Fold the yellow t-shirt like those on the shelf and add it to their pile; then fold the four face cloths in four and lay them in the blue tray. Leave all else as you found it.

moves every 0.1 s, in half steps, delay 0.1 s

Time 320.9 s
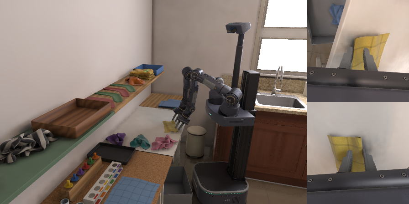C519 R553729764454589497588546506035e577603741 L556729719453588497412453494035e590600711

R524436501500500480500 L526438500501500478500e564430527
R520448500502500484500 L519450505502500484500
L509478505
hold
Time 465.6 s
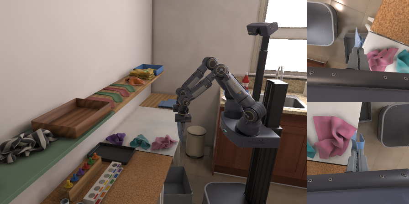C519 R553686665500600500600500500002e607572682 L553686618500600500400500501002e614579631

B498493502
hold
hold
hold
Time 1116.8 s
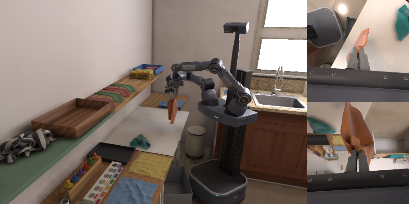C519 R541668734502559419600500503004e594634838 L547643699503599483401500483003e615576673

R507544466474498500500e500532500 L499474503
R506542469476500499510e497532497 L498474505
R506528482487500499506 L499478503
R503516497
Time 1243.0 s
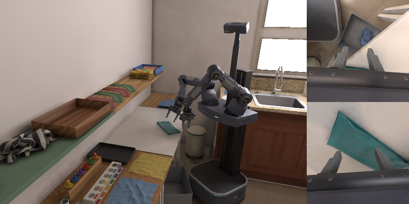C519 R541721746457589484576526441081e577642829 L567707667500600500411501454046e611586651

R498500470480534498507e474508479 L484494402498494501505
R496500471480534498500e470500476 L485494404500496500500
R498502470481534495506e474508479 L485496404500494500504
R498502470481532495500e475510478 L484496407500494500500
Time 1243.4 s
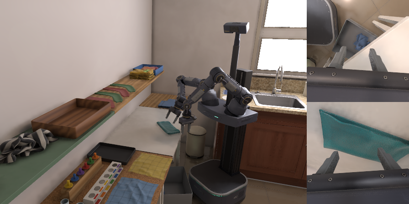C519 R540721741455587482560515421094e572643824 L563706647501600500413501451055e614588639

R498500470481534497506e471510473 L486496410498494501500
R499500472481534497500e473510472 L492496440
R497504473481532497500e479518476
R489528479487520499500e486534478 L502498499
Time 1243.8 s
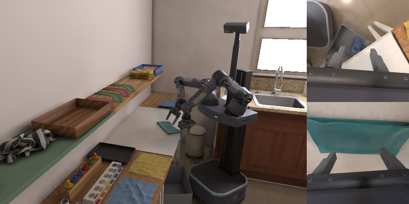C519 R539722735453586481542504409100e567646819 L561706635500600500414500448055e616591633

R483550486496508500500e490542482
R486550493e496538486
R497534497e499524492
R503518501e496504495
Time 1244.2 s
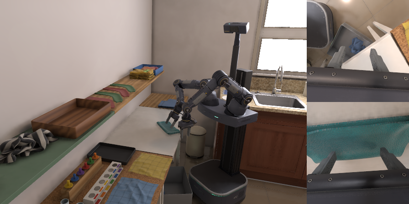C519 R536731733452586481536500407100e566653817 L561706635500600499414500449055e616591634

R503510501e491492493
R502504499e488486492
R502504499e490490491
Re493494494
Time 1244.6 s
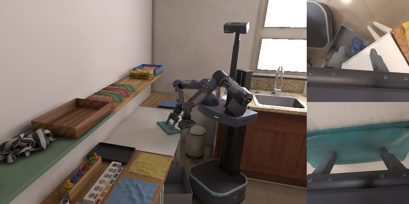C519 R536733733452586481536500407100e564651815 L561706635500600499414500449055e616591634

hold
hold
R502500499500500500496
hold
R502502499500500500496
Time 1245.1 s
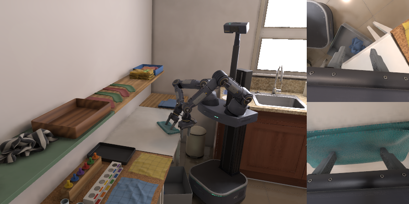C519 R536733733452586481536500407100e564650815 L561706635500600499414500449055e615591634

R503502501
hold
hold
R503502501500500500495
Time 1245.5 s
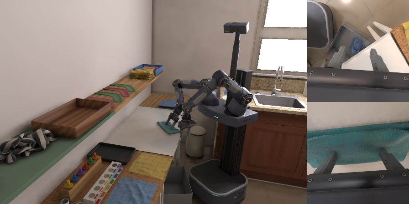C519 R536733733452586481537500407091e564651815 L561706635500600499414500449055e616591634

hold
hold
R503500501502500499496
hold
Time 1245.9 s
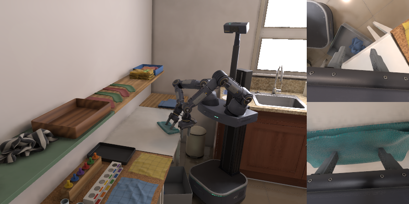C519 R536733733452585481537500407087e564651815 L561706635500600499414500449055e616591634

hold
hold
R503502501500500500496
hold
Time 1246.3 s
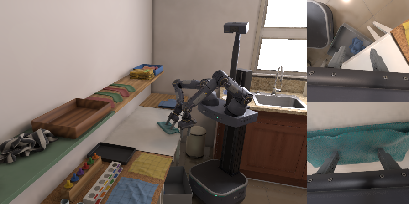C519 R536733733452586481537500407083e564651815 L561706635500600499414500449055e616591634

hold
hold
R503500501500500500496
hold
hold
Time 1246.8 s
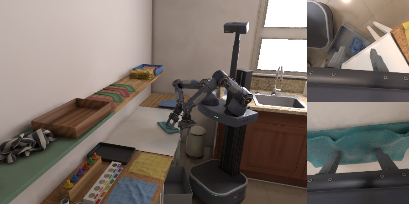C519 R536733733452585481537500407080e564651815 L561706635500600499414500449055e616591634

hold
R502502499500502500495
hold
hold
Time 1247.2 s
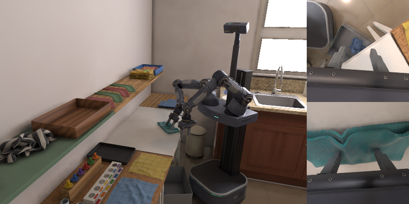C519 R536733733451585481536500407075e564651815 L561706635500600499414500449055e616591634

hold
R503502501501500497496
hold
hold
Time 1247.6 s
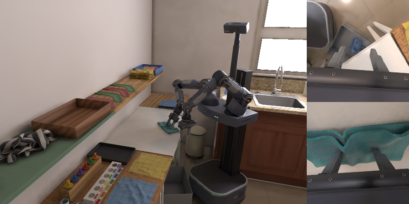C519 R536733733452586481536500407071e564651815 L561706635500600499414500449055e616591634

R503500501500500500500
R503500501500500500496
hold
hold
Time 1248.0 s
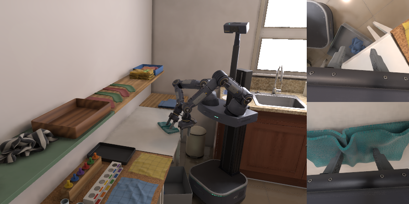C519 R536733733452586481536500407067e564651815 L561706635500600499414500449055e616591634

hold
R503502501500500500496
hold
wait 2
R503502501500500500495
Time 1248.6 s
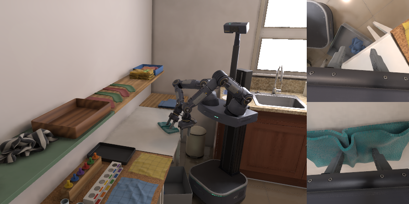C519 R536733733452586481536500407064e564651815 L561706635500600499414500449055e616591634

hold
hold
hold
R503500501502500499496
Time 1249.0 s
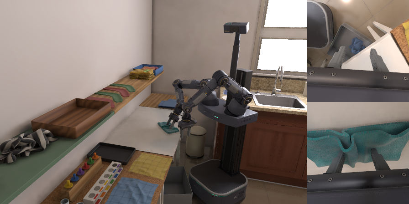C519 R536733733452585481536500407059e564651816 L561706635500600499414500449055e616591634

hold
R502502499
hold
R503502501500500500496
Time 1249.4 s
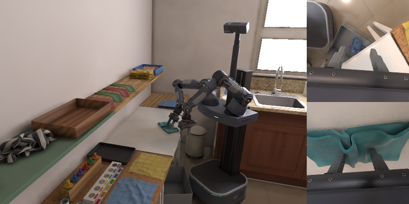C519 R536733733452586481536500407055e564651815 L561706635500600499414500449055e616591634

hold
hold
hold
R503500501500500500496
hold
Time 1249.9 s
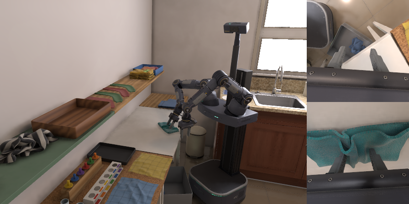C519 R536733733452585481537500407048e564651815 L561706635500600499414500449055e616591634

hold
hold
R503502501502500499495
hold
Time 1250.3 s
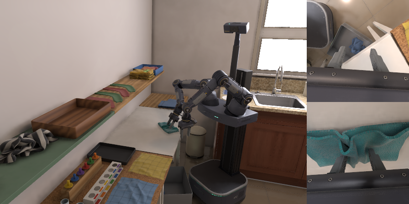C519 R536733733452585481537500407043e564651815 L561706635500600499414500449055e616591634

hold
hold
R503502501499500498496
hold
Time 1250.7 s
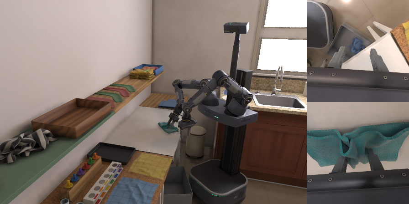C519 R536733733452586481537500407039e564651815 L561706635500600499414500449055e616591634

hold
hold
R503500501500500500496
hold
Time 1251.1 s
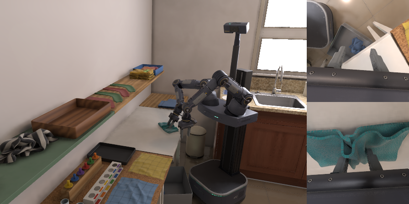C519 R536733733452586481537500407036e564651816 L561706635500600499414500449055e616591634

hold
R502502499
R502502499500500500495
hold
hold
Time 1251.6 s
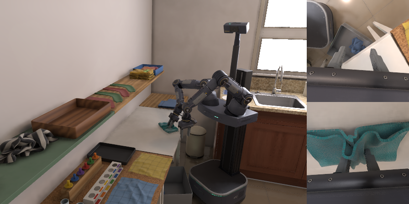C519 R536733733452585480537499407031e564651816 L561706635500600499414500449055e616591634

hold
R503502501502500499496
hold
hold
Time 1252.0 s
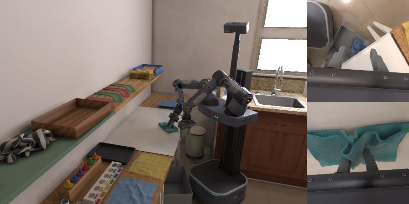C519 R536733733452586481537500407028e564651815 L561706635500600499414500449055e616591634

hold
R503500501500502500495
hold
R502502499500500500500
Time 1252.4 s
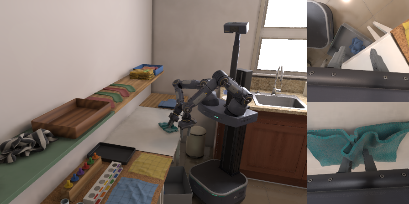C519 R536733733452586481536500407024e564651815 L561706635500600499414500449055e616591634

hold
R503502501500500500495
hold
hold
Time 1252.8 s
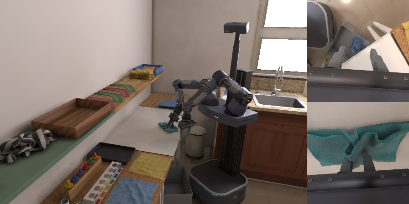C519 R536733733451585481536500407020e564651815 L561706635500600499414500449055e616591634

hold
R504502498500500500495
hold
hold
hold
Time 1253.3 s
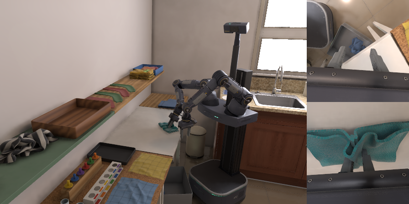C519 R536733733451585481536500407018e564651815 L561706635500600499414500449055e616591634

R503502501501500497493
Re494492496
hold
hold
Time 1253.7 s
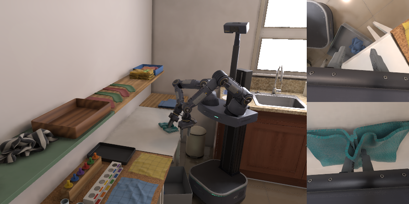C519 R536733733452586481536500407015e563650815 L561706635500600499414500449055e615591634

hold
R504502498500500500490
hold
R504502498500500500494
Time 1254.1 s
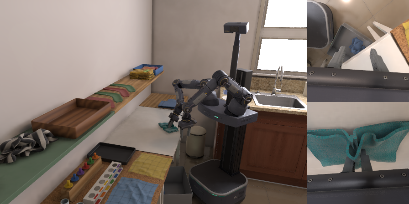C519 R536733733451585481536500407012e563650815 L561706635500600499414500449055e615591634

R503502501500500500494
R503502501499500498494
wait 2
R504502498500500500500
hold
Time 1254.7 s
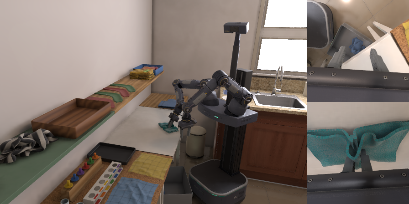C519 R536733733452586481536500407012e564650815 L561706635500600499414500449055e615591634

hold
hold
R501464502
R500424504e495434509
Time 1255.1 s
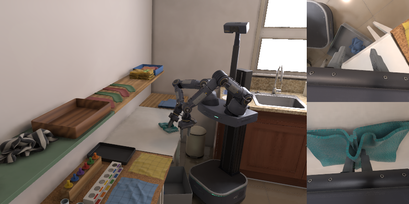C519 R536728733452586481536500407012e564649815 L561706635500600499414500449055e615591634

R501400506e495408509
R502400504e498406505 Le498500501
R500400504e506404504
R499402507e515402504
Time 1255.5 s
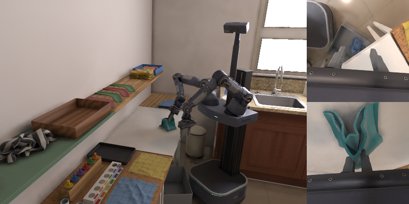C519 R536708734452586481536500407012e564629817 L561706635500600499414500449055e615591634

R499410529500506500500e536404517
R500414550500512500500e557400526
R501418563500516500500e573398530
R501418565501516502500e585396520
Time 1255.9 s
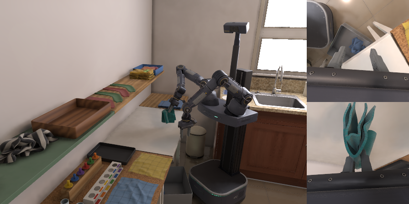C519 R535692743451586484530500405012e574608822 L561706635500600499414500449055e615591634

R503420564501516502500e594396512
R501420565500516500500
R501418565500518500500
R501420563500516500500
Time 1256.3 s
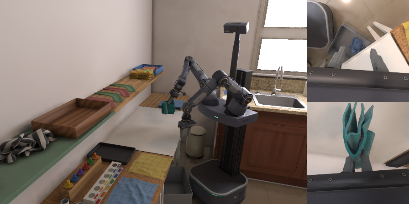C519 R535676756450586490519500402012e596587822 L561706635500600499414500449055e616591634

R501420565500516500500e606446494
R502418566500516500500e601478511
R503420564498516501500e586508524
R502418566498518501500e575522529
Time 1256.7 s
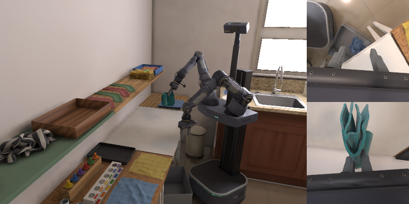C519 R535660769449586495509500400012e617581824 L561706635500600500414500449055e615591634

R502420566500518500500e562526523
R501418565501516502500e551524517
R497414560501516502500e537516510
R491406556500514500500e524506505
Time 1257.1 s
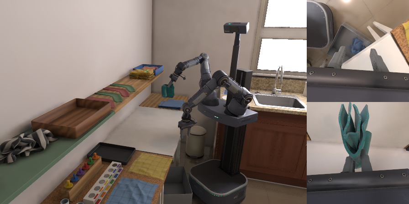C519 R535641783448586502496500400012e628586828 L561706635500600499414500449055e615591634

R490404552500514500500e512498497
R490404552500514500500e507494495
R490402552500514500500e502488490
R490402552502512499500e497484488
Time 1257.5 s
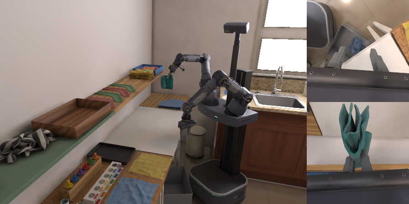C519 R532623793449586505488499401012e630585827 L561706635500600499414500449055e615591634

R490404552503512501500e494480485
R490402552501514502500e490476482
R490404552501514502500e486472478
R491404550500514500500e483470475
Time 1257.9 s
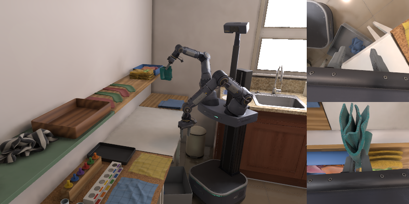C519 R530602805450586511479500402012e628581824 L561706635500600499414500449055e615591634

R492402551500512500500e477466471
R493408549500512500500e476466469
R496440532e482478479
R500478511503504501500
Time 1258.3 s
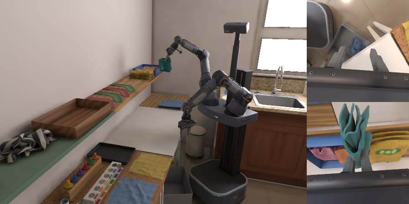C519 R528587813451586513473499404012e624575819 L561706635500600499414500449055e615591634

R503496501
hold
hold
hold
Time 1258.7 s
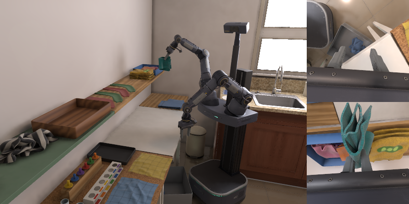C519 R528587813451586514472500404012e624574819 L561706635500600499414500449055e615591634

hold
hold
hold
hold
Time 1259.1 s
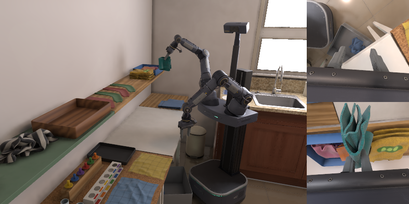C519 R528587813451586514473500404012e624574819 L561706635500600499414500449055e615591634

hold
hold
hold
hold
